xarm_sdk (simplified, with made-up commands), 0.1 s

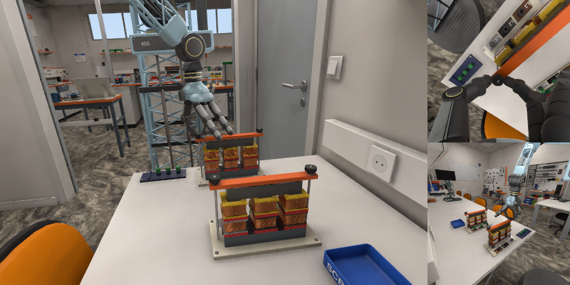R 460 135 196, 2 2 -100, 73 69 3, 23, tips 0 -26 176, 30 122 159, 0 20 178, -30 121 160. Camera 1230 134 430, -94 6 -34, 9 99 -6
arm.set_servo_cartesian([460.2, 135.3, 195.6, 178.4, 0.2, 133.3])
arm.set_gripper_position(126)
arm.move_thumb(0.0, -26.0, 175.7)
arm.move_index(30.3, 122.1, 159.4)
arm.move_middle(0.0, 19.9, 177.9)
arm.move_ring(-30.3, 121.5, 159.9)

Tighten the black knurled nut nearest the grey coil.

arm.set_gripper_position(18)
arm.move_thumb(0.0, -1.7, 165.7)
arm.move_index(30.3, 118.6, 162.4)
arm.move_middle(0.0, -12.2, 160.8)
arm.move_ring(-30.3, 118.4, 162.5)
